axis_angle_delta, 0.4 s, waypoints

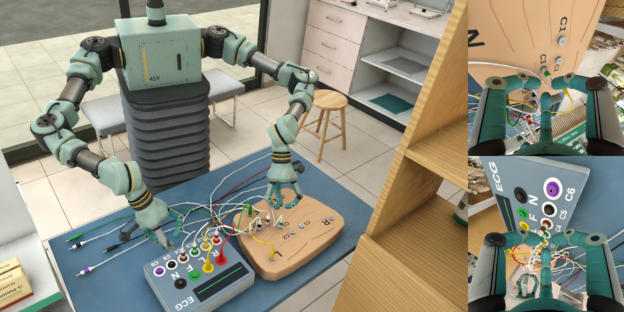R 660 -133 122, 28 37 -89, -96 14 -24, 20, tips 0 -18 132, 15 9 133, -16 9 133. L 635 228 108, 46 -12 -88, 66 72 24, 20, tips 0 18 132, 16 -9 133, -16 -9 132. Base. Camera 1313 -240 929, -73 32 -61, 37 93 4

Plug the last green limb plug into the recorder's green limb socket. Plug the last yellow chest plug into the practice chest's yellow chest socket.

right position: -8.3 -8.8 1.0; rotation: -0.71 0.02 0.70 25.5; gripper: 2.0; thumb: 0.0 -0.1 0.0; index: 0.0 0.0 0.0; middle: 0.1 0.0 0.0
left position: -13.4 5.8 1.3; rotation: 0.52 0.61 -0.60 20.6; gripper: 2.0; thumb: 0.0 0.0 0.1; index: 0.0 0.0 0.0; middle: 0.0 0.0 0.0
base: 0.0 0.0 0.0
